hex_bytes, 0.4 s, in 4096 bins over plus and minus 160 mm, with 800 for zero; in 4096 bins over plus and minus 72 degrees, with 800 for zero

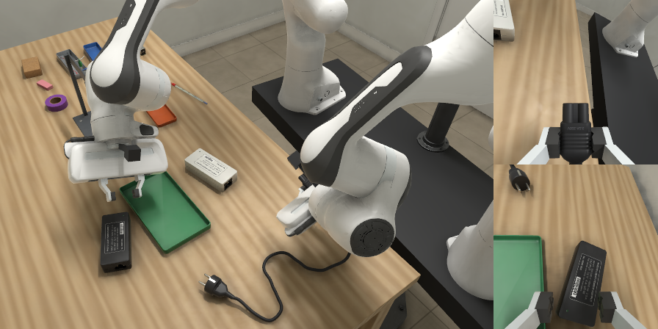R -250 684 582, 19 60 -78, -83 -32 -45, 40. L 142 688 610, -18 52 84, 78 -45 44, 25. Camera 795, 0 72 70, 100 -1 0

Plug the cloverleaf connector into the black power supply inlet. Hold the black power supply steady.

69E8AE87C8276DFA23208800800800800800800FFF
